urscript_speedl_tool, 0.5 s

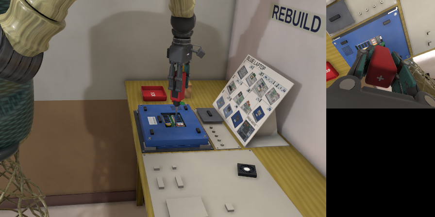R 78 405 1150, 0 100 -1, -51 -1 -86, 41. Camera 607, 2 40 92, 100 -5 0

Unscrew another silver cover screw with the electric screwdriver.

speedl(in_tool([0.000, 0.000, 0.002, 0.00, 0.00, 0.00]), a=5)
rq_move(183)
